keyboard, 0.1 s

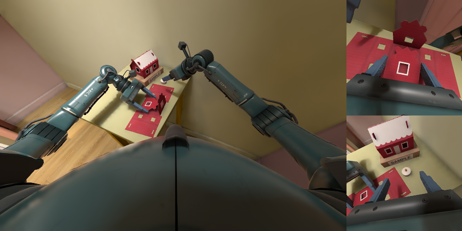R -14 368 504, -58 65 49, 65 1 76, 80. L -117 433 370, 75 62 -22, -29 0 -96, 86. Base. Camera 450, 0 82 57, 100 0 0

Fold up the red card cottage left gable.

R> w1 x3 L> x2
